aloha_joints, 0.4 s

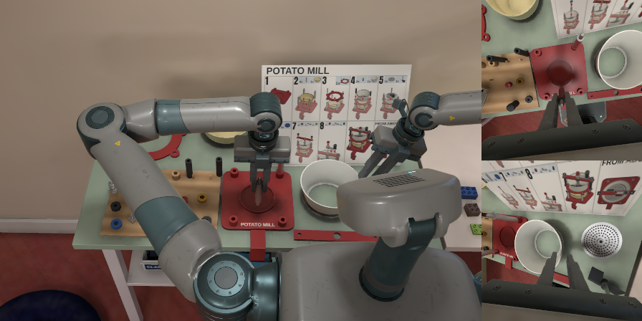R joints 117 37 -125 118 -71 48 -114, 528 -115 109, 0 31 -95, 1 -95 -31, 26. L joints 95 43 -88 129 97 -92 87, 463 178 138, 0 0 -100, 2 -100 0, 16. Torso joints 613. Base. Camera -299 214 1131, 65 1 -76, 3 -100 1
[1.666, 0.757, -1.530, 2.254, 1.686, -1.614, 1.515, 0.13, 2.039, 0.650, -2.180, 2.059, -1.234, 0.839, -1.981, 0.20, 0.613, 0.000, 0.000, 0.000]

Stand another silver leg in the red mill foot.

[1.651, 0.586, -1.552, 2.291, 1.661, -1.573, 1.720, 0.07, 2.038, 0.649, -2.181, 2.060, -1.237, 0.837, -1.979, 0.20, 0.614, 0.000, 0.000, 0.000]
